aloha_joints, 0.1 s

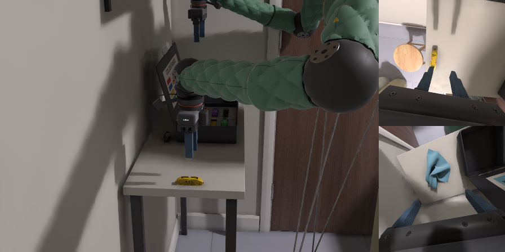R joints 16 47 -10 114 53 -114 26, 644 -449 255, 0 0 -100, 0 100 0, 110. L joints 20 64 -52 123 -127 81 51, 515 351 90, 0 0 -100, -1 -100 0, 40. Torso joints 930. Base. Camera 274 1470 593, 20 -91 -35, -98 -21 -2
[0.351, 1.121, -0.903, 2.143, -2.210, 1.406, 0.893, 0.36, 0.271, 0.812, -0.175, 1.996, 0.932, -1.981, 0.462, 1.00, 0.930, 0.000, 0.000, 0.000]

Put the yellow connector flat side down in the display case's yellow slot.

[0.326, 1.157, -0.878, 2.126, -2.187, 1.373, 0.942, 0.36, 0.272, 0.812, -0.176, 1.995, 0.931, -1.982, 0.462, 1.00, 0.930, 0.000, 0.000, 0.000]
